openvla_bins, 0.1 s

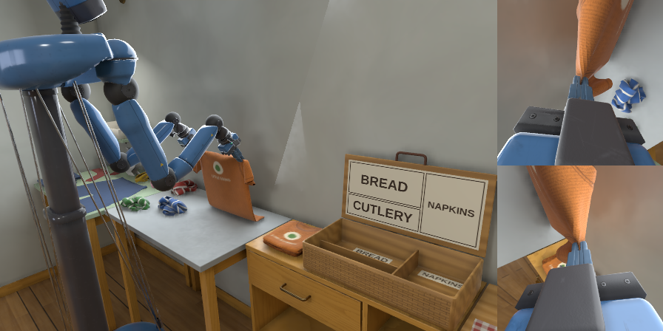R -40 -33 1631, 47 65 60, 54 -75 38, 3. L -263 -78 1856, 47 65 60, -54 75 -38, 3. Base. Camera 1547, -7 -96 -27

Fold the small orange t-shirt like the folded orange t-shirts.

122 137 124 128 128 128 5 122 137 124 128 128 128 3 128 128 128
